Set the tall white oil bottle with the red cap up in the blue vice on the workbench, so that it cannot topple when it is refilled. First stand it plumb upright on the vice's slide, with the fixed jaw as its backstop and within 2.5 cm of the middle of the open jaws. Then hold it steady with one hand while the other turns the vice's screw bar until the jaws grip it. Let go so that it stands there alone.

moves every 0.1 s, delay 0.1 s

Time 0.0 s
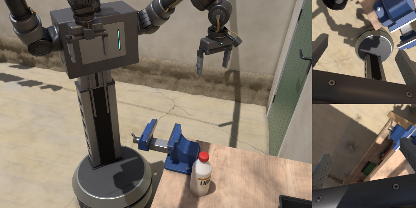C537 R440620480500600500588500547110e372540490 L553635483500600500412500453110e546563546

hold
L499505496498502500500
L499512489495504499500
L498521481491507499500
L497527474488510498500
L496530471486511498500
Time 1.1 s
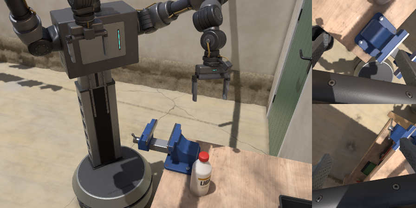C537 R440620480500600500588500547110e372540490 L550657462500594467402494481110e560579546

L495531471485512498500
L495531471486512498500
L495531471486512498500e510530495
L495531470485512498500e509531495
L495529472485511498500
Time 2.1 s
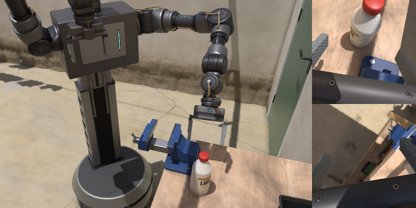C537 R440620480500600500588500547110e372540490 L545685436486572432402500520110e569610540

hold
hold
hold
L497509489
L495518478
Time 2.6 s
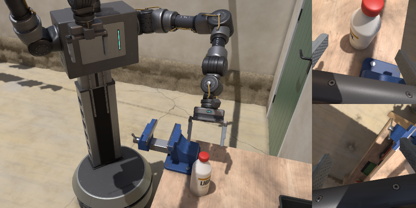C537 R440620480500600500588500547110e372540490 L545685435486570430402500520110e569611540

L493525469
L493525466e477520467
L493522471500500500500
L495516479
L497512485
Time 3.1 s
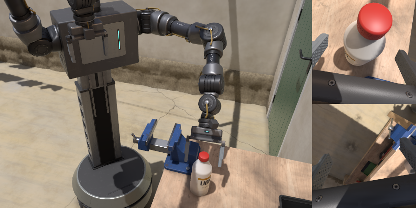C537 R440620479500600500588500547110e373540490 L542697420485571431402500521110e560621526

L497510487
L498506492
hold
hold
hold
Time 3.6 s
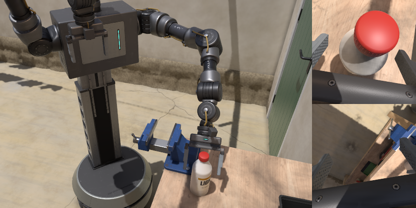C537 R440620480500600500588500547110e373540490 L541701415485571431402500521110e555625521

hold
hold
L500500500500500500460
L500500500500500500460
L500500500500500500460
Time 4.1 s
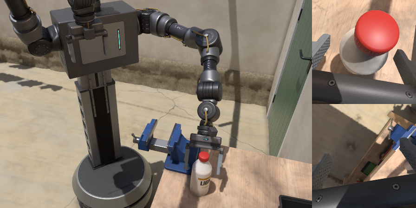C537 R440620480500600500588500547110e373540490 L541701415485571431402500521097e555625521

L500500500500500500460
L500500500500500500460
L500500500500500500460
L500500500500500500490
L500500500500500500490
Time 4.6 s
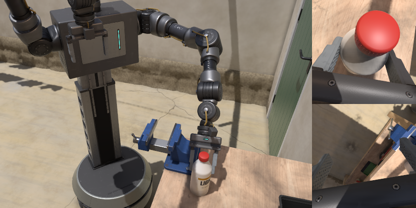C537 R440620480500600500588500547110e373540490 L541701415485571431402500521067e555625521

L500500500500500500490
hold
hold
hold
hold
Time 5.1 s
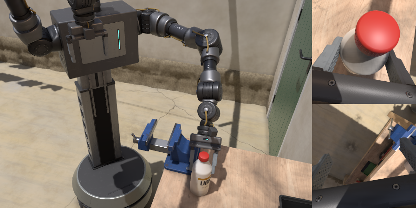C537 R440620480500600500588500547110e373540490 L541701415485571431402500521067e555625521

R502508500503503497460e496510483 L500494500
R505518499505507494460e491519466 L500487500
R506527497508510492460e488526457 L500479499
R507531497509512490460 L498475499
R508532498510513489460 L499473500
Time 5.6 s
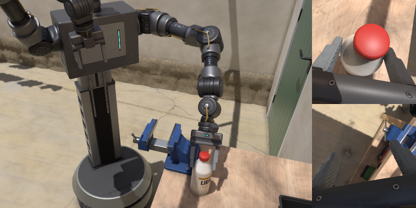C537 R442628479509599508592489537076e370546479 L541695415486571431402500520068e556622522

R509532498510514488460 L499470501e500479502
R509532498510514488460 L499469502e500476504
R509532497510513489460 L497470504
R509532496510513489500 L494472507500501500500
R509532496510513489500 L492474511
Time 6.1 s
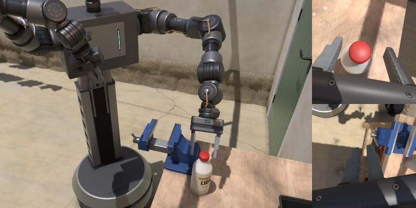C537 R447645478532593520593466510004e362563460 L540679416486570431402500521068e557612524

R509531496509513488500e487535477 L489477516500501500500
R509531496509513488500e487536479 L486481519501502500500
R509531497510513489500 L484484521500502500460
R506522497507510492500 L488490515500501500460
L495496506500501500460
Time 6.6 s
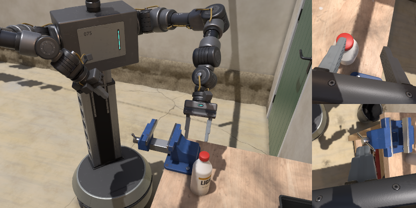C537 R452662476554580525584449481000e356582447 L533669425484570431403501523057e560603531

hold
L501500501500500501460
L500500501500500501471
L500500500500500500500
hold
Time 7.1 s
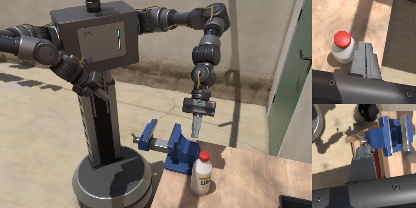C537 R452663475556579524582448479000e355585446 L533669426483570431403500523000e561602532

L504505504500500500540
L511515510500499500540
L519526516500498500540
L525532520500497500540
L524532520500498500540
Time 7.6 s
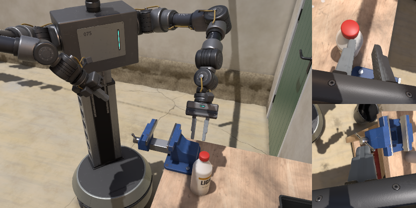C537 R452663475556579524582447479000e355585446 L538676430485571431402500521035e564605535

L518525515500498500540e511512513
L511515509500499500540
L504506504500500500539
hold
hold
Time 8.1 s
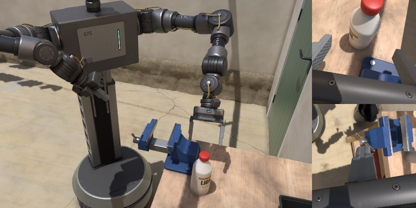C537 R452663475556579524582448479000e355585446 L545685436486571430402500520107e570612540

hold
L498508489
L495517477
L493524468
L493526465
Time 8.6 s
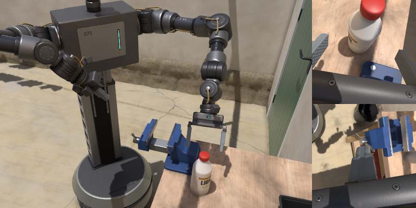C537 R452662475556579524583448479000e355585446 L544690430486571431402500520110e567615536

L494522471
L495517479
L497512484
L498510487
L499506492
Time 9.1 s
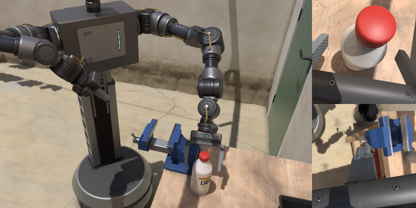C537 R452662475556579524583448479000e355585446 L541700417486571431402500520110e558624524

hold
hold
hold
hold
hold
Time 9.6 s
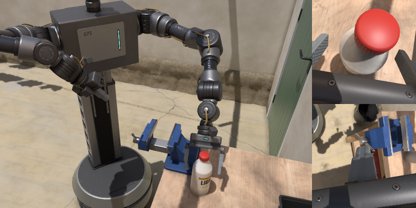C537 R452663475556579524582448479000e355585446 L541701416486571431402500520110e556626522

L500500499500501500460
L500500499500501500460
L499500500500500500460
L499500501500500500460
L500499501500500500460
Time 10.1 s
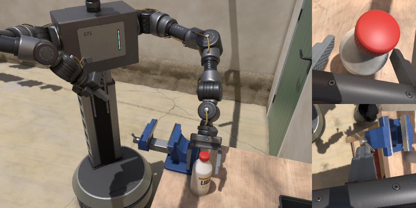C537 R452663475556579524582448479000e355585446 L541701416486571431402500520084e556626522

L500500500500500500460
L500500500500500500490
L500500500500500500490
L500500500500500500490
hold
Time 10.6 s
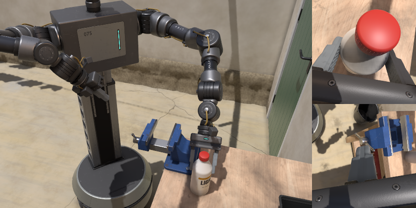C537 R452663475556579524582448479000e355585446 L541701416485571431402500520067e556626522

hold
hold
hold
R502508499502503497500 L500488500e500488500
R505516498505507494500 L500474500
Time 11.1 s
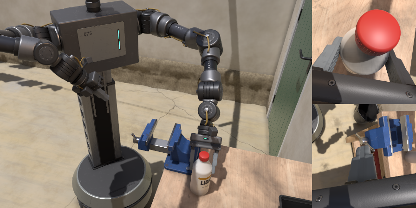C537 R452663475557579524582447479000e355585446 L541701416485571431402500520067e556626522

R506523496508510492500 L499458499
R506528495509512490500 L498452501
R507530495509513489500 L494448507e504465509
R508530496509513489500 L489451514500501500500e506464515
R509529495510513489500 L482459524500502500500e509468519
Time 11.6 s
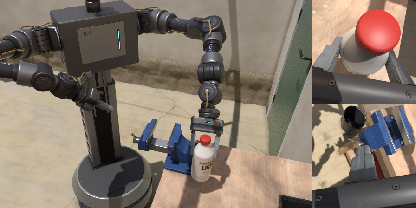C537 R456676473573565522567440456000e351604440 L540679418486571431402500520067e558613525

R509529495510513489500 L476467531499503500500e512473523
R508530494509513488500 L472475536499503500500e512477523
R507530494509513488500 L470479538500503501500e511480523
R506530494510514489500 L469484539500503501500e510484521
R507530493510514489500 L469490540500503500500e508487519
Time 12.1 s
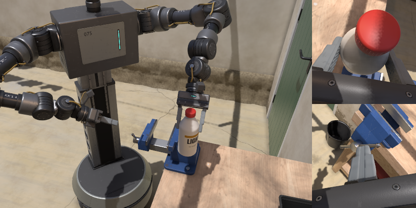C537 R460692470588546513542439433000e346631439 L527665435483571431403500524067e563599536

R508530493509513489500 L468496540500503500500e507491516
R507530494509513488500 L468500541e505492513
R506528493509513489500 L469502539500502501500e502492509
R505527493508512490500 L472503536
R505521495506510491500 L478503528500502500500
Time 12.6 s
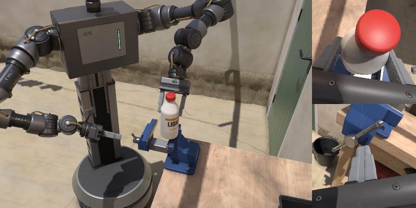C537 R464707466596528498514447416000e345657445 L511664455480570432404500528067e566593544

R504515497504507494500 L485502519
R502507499502504497500 L492501510
R501502499
hold
hold
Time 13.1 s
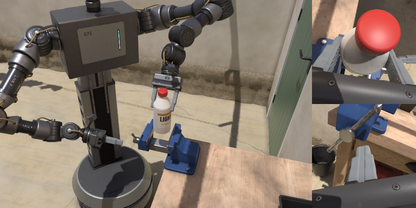C537 R465713465597521491503451413000e347668449 L506665462479571432404500529067e566592544

hold
L500509500
L500520500
L500526500
L501525500e503518494
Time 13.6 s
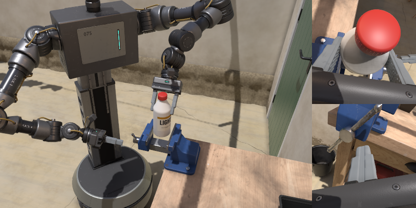C537 R465713465597521491503451413000e347668449 L505671462479571432404500529067e567595543

L501526501e503518495
L501525501
L501521501
L501514500
L502509500
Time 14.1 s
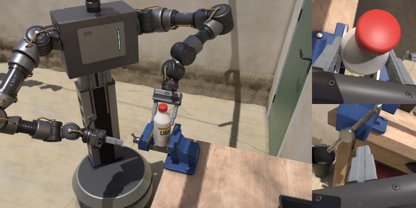C537 R465713465597521491503451413000e347668449 L506683461479571432404500529067e568606540

L502506500
hold
hold
hold
R512499496
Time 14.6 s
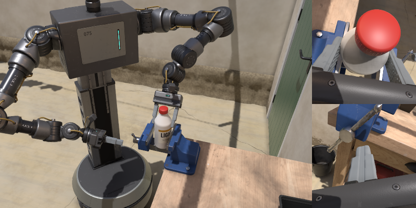C537 R465713465597521491503451413000e347668449 L507685461479570432404500529067e569608540

R525499493e524500493
R533497491e531499491
R532495493
R523486503
R513479515501500500500
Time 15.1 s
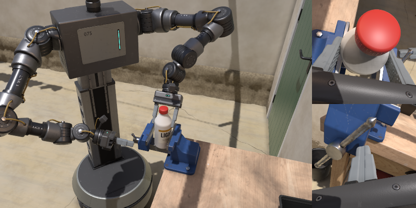C537 R478711462597521491503451413000e358668446 L507685461479570432404500529067e569608540

R508480524
R511483532
R512491536500499498500
R511503537 L500501502
R509516532e517525513
